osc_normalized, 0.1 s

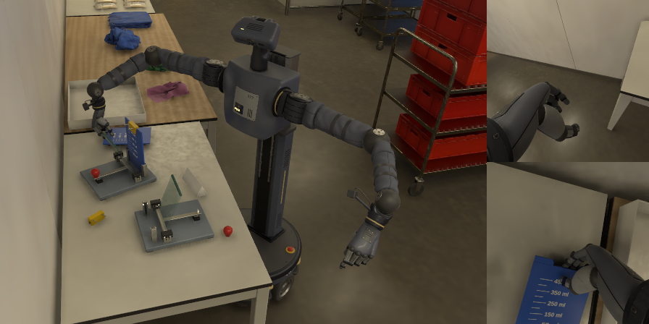R 410 -571 829, -32 59 -74, 36 -65 -67, 9, tips 15 37 124, 24 62 125, 7 60 126, -10 40 65, -22 39 59. L 432 694 943, 9 -30 -95, -94 -33 1, 30, tips 15 -16 124, 15 -77 126, 7 -44 74, -10 -40 66, -22 -39 60. Base. Camera 1442 1094 1986, -64 -52 -56, -66 75 5

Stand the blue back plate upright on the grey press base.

[0.000, 0.000, -0.002, 0.000, 0.000, 0.000, 1.00, 0.000, 0.008, -0.004, 0.000, -0.006, 0.000, 0.000, 0.000, 0.000, 0.000, 0.000, -0.010, 0.003, 0.003, -0.009, 0.000, 0.000, 0.000, 0.000, 0.000, 0.000, 0.38, 0.000, 0.000, 0.000, 0.000, 0.000, 0.000, 0.000, 0.000, 0.000, 0.000, 0.000, 0.000, 0.000, 0.000, 0.000, 0.000, 0.000, 0.000]
